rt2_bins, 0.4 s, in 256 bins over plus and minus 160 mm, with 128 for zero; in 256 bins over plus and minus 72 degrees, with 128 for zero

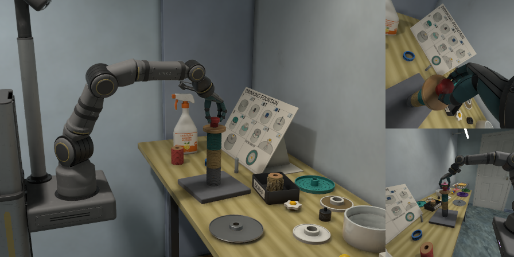R 560 -6 275, -1 -1 -100, 94 34 -1, 32, tips 12 18 104, 17 63 105, 3 62 105. Base. Camera -49 -1522 722, 31 91 -28, 94 -33 0

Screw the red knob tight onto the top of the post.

0 128 129 128 128 128 53 201 128 128 128 128 128 128 128 128 128 128 128 128
